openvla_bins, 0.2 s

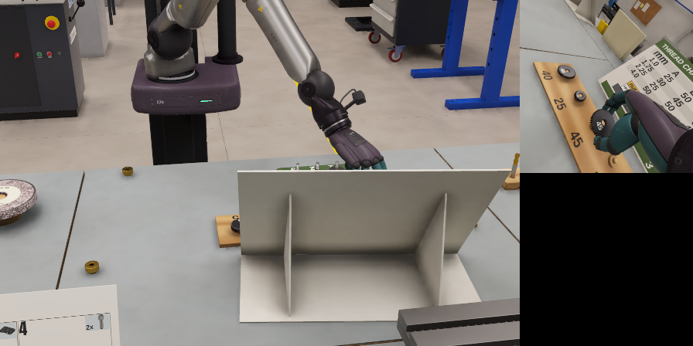R 219 39 1269, 9 92 37, 65 23 -72, 52, tips 15 14 124, 24 81 125, 6 81 125, -10 42 57, -21 41 51. Base. Camera 699, 0 -88 -47

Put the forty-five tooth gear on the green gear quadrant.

113 105 151 112 137 116 100 128 128 128 128 128 128 128 128 128 128 128 128 128 129 127 128 128 128
